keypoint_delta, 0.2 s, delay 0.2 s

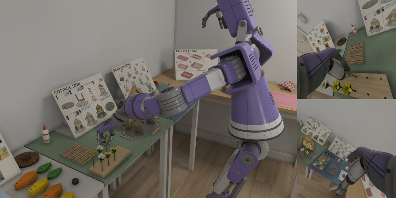R 401 210 1675, 0 100 0, -86 0 52, 96, tips 15 -12 123, 21 106 124, 4 106 125, -13 107 122. L -204 688 1087, -2 100 1, 100 2 -1, 3, tips 16 -36 125, 21 -54 126, 4 -53 126, -10 -40 66. Base. Camera 799, 0 39 92, 100 0 0

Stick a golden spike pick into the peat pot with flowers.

R500500500 L504478505495499501504499501t498483495i499507498m500508496r500501499
